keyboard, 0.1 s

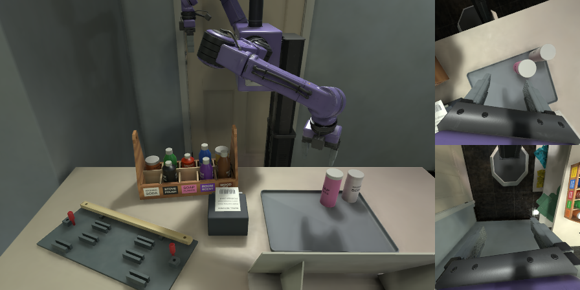R -130 219 1341, 0 100 0, 13 0 -99, 94. L 310 443 712, 15 95 26, 86 0 -52, 70. Base. Camera 640, 0 49 87, 100 1 0

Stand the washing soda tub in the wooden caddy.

L> d14 f4 w1 e2 x1
